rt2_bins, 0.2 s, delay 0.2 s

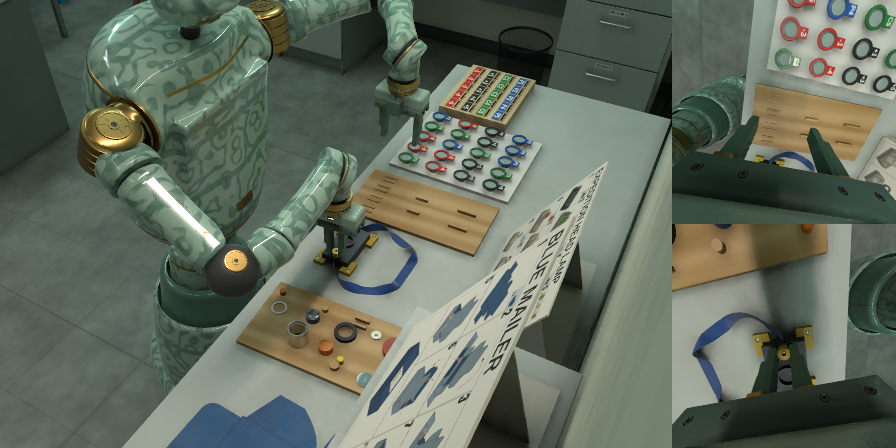R 390 -8 44, 0 0 -100, -100 -6 0, 17. L 393 284 152, 0 0 -100, 100 -1 0, 68. Base. Camera 898 -881 1049, -37 63 -68, 87 49 -2

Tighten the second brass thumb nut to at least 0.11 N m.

0 128 128 128 128 128 41 235 128 128 128 128 128 128 98 128 128 128
